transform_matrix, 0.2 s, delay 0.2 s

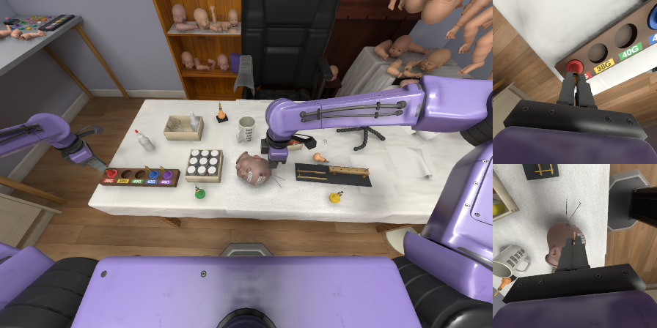R 418 -91 172, 0 -1 -100, -100 1 0, 4. L 460 578 90, 0 0 -100, -71 -70 0, 10. Base. Head 0 58. Camera 119 -1 651, 53 0 -85, 0 -100 0
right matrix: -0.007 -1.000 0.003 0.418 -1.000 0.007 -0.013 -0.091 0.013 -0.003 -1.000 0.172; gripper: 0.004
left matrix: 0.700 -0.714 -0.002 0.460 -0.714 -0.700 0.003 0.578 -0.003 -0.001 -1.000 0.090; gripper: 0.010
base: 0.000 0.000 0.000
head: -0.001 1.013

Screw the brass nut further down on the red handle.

right matrix: -0.007 -1.000 0.001 0.397 -1.000 0.007 -0.004 0.046 0.004 -0.001 -1.000 0.185; gripper: 0.000
left matrix: -0.247 -0.969 0.002 0.459 -0.969 0.247 -0.006 0.578 0.005 -0.003 -1.000 0.085; gripper: 0.000
head: -0.002 1.011
